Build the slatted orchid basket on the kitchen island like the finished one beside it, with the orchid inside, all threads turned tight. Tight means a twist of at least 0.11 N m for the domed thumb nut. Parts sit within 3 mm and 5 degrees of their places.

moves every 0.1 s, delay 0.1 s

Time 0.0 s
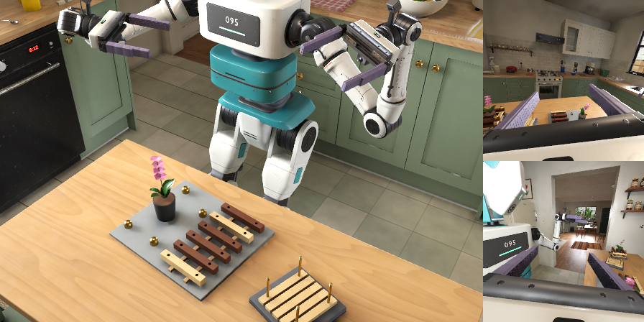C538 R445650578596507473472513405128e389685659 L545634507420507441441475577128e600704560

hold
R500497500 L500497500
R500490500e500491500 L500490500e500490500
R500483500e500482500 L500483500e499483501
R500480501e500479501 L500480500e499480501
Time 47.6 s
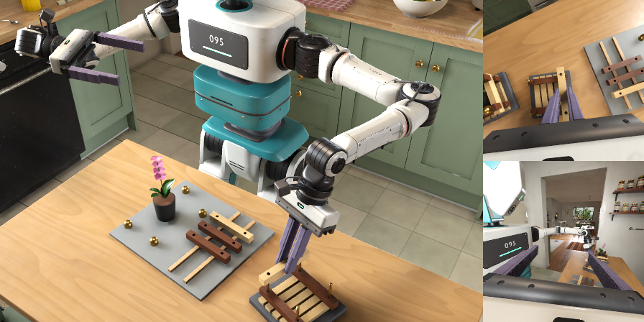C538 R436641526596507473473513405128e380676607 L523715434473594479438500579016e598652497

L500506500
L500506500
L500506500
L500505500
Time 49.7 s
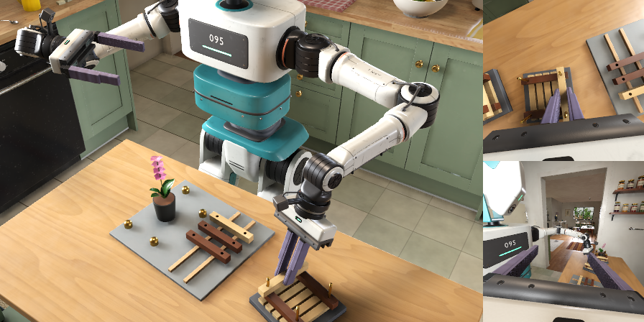C538 R436641526596507473473513405128e380676608 L523724434473594479438500579016e598652497

hold
hold
L501496500
L503489502
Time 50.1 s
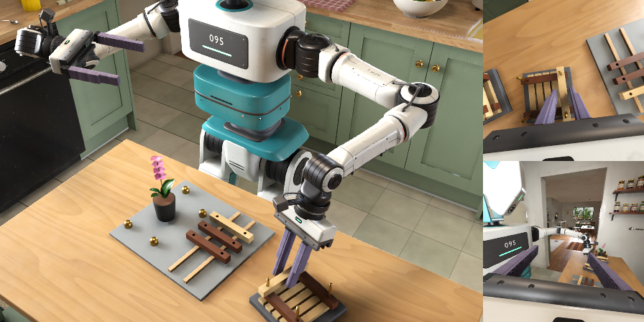C538 R436641526596507473473513405128e380676608 L523724434474594479438500579031e598652497

L506479505
L508468508500501500500
L504463515500507499503
L495467524500518496500
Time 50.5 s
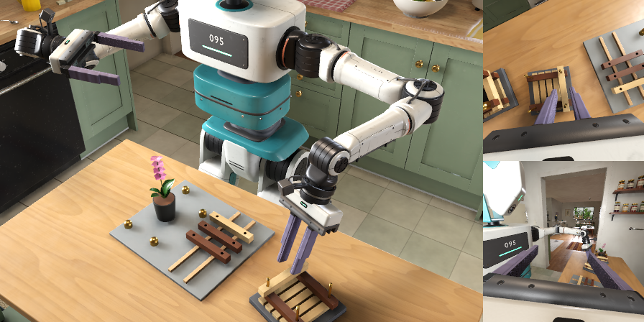C538 R436641526596507473473513405128e380676608 L526712438473594480442501581031e601651500

L485477531500528493500
L477489534500534493500
L473497535501536495500
L472501535502537497500
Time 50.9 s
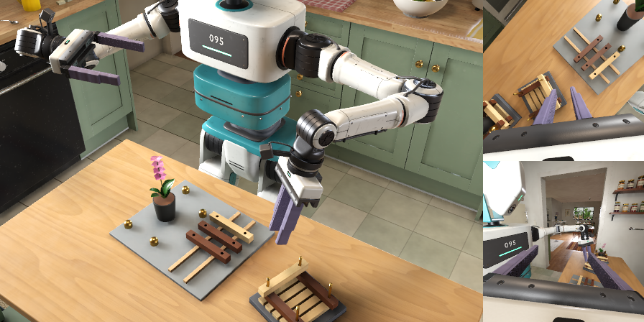C538 R436641526596507473473513405128e380676608 L517705452475597492486505599034e597650496

L472502535502537499500
L472503535503537501500e484498489
L474505535504536503500e484498490
L475508533505533505500e484502489
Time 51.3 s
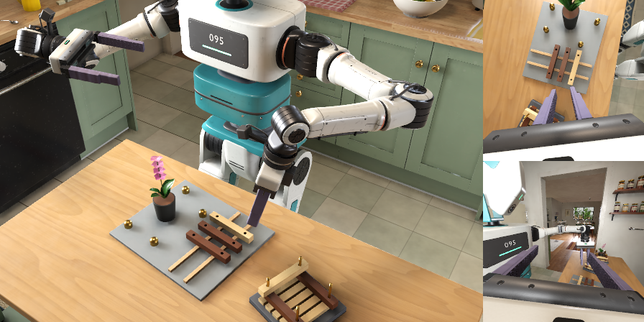C538 R436641526596507473473513405128e380676608 L505707468475596510540501592034e590649491

L478514528505527505500e486505491
L483521520504517504500e489505493
L489523512502508502500
L493519507
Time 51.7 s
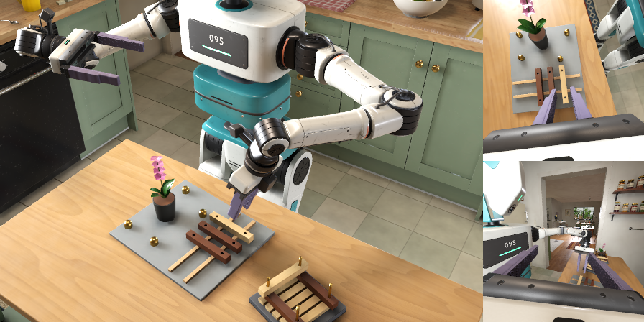C538 R436641526596507473473513405128e380676608 L497714477474594522564499577034e585652488

L496513504
hold
hold
hold
